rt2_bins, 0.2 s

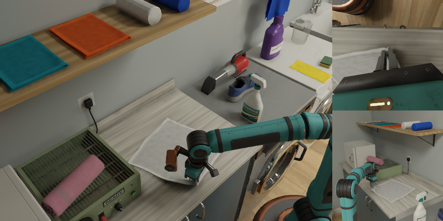R 433 447 51, 0 0 -100, -26 97 0, 8. Camera -61 1075 1151, 54 -51 -67, -69 -73 0

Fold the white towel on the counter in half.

0 138 108 156 128 128 128 242
